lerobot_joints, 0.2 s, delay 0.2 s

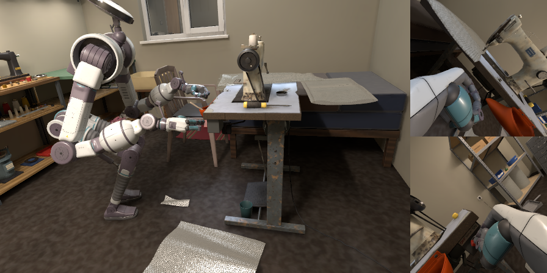R joints 9 14 14 138 -12 -31 112, 589 -356 692, 90 38 -20, 40 -92 3, 0, tips 30 55 100, 26 58 153, 8 54 93. L joints 34 26 -8 132 49 -50 71, 626 59 717, 15 -96 -25, -96 -20 18, 0, tips 24 -48 133, 28 -65 135, 9 -55 85. Torso joints 216. Base. Camera 546 -1586 1132, 4 92 -39, 99 -8 -8
{"right_j1.pos": 9.0, "right_j2.pos": 13.8, "right_j3.pos": 13.6, "right_j4.pos": 137.6, "right_j5.pos": -11.6, "right_j6.pos": -31.1, "right_j7.pos": 111.5, "right_grip.pos": 0, "right_thumb_x.pos": 29.5, "right_thumb_y.pos": 54.7, "right_thumb_z.pos": 99.7, "right_index_x.pos": 26.2, "right_index_y.pos": 57.8, "right_index_z.pos": 152.8, "right_middle_x.pos": 8.3, "right_middle_y.pos": 54.3, "right_middle_z.pos": 93.2, "left_j1.pos": 34.1, "left_j2.pos": 25.8, "left_j3.pos": -8.3, "left_j4.pos": 132.1, "left_j5.pos": 48.6, "left_j6.pos": -49.7, "left_j7.pos": 71.3, "left_grip.pos": 0, "left_thumb_x.pos": 23.8, "left_thumb_y.pos": -48.2, "left_thumb_z.pos": 132.9, "left_index_x.pos": 28.1, "left_index_y.pos": -65.0, "left_index_z.pos": 135.0, "left_middle_x.pos": 8.8, "left_middle_y.pos": -54.6, "left_middle_z.pos": 85.1, "t1.pos": 215.5, "forward.pos": 0.0, "left.pos": 0.0, "turn_left.pos": 0.0}

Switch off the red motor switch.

{"right_j1.pos": 8.7, "right_j2.pos": 13.8, "right_j3.pos": 13.6, "right_j4.pos": 137.8, "right_j5.pos": -11.6, "right_j6.pos": -30.9, "right_j7.pos": 111.5, "right_grip.pos": 0, "right_thumb_x.pos": 29.5, "right_thumb_y.pos": 55.0, "right_thumb_z.pos": 100.1, "right_index_x.pos": 26.1, "right_index_y.pos": 55.0, "right_index_z.pos": 152.1, "right_middle_x.pos": 8.2, "right_middle_y.pos": 54.9, "right_middle_z.pos": 92.7, "left_j1.pos": 34.0, "left_j2.pos": 25.7, "left_j3.pos": -8.3, "left_j4.pos": 132.2, "left_j5.pos": 48.5, "left_j6.pos": -49.8, "left_j7.pos": 71.3, "left_grip.pos": 0, "left_thumb_x.pos": 24.8, "left_thumb_y.pos": -48.8, "left_thumb_z.pos": 132.4, "left_index_x.pos": 28.3, "left_index_y.pos": -64.7, "left_index_z.pos": 134.6, "left_middle_x.pos": 8.8, "left_middle_y.pos": -54.6, "left_middle_z.pos": 85.7, "t1.pos": 215.4, "forward.pos": 0.0, "left.pos": 0.0, "turn_left.pos": 0.0}
